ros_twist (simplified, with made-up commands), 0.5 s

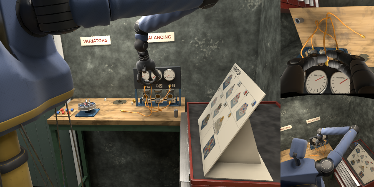R 750 -220 180, 35 2 -94, -26 96 -8, 0, tips 0 -11 160, 15 6 161, -15 14 161. Base. Camera -548 -873 579, 83 47 -30, 47 -88 -7

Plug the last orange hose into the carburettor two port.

twist: {linear: {x: 0.060, y: -0.042, z: -0.213}, angular: {x: 0.26, y: 0.30, z: 0.04}}
gripper: {position: 0.000}
thumb: {thumb_x: 0.000, thumb_y: 0.019, thumb_z: -0.017}
index: {index_x: 0.000, index_y: -0.016, index_z: -0.012}
middle: {middle_x: 0.000, middle_y: -0.015, middle_z: -0.012}
cmd_vel: {linear: {x: 0.000, y: 0.000}, angular: {z: 0.000}}
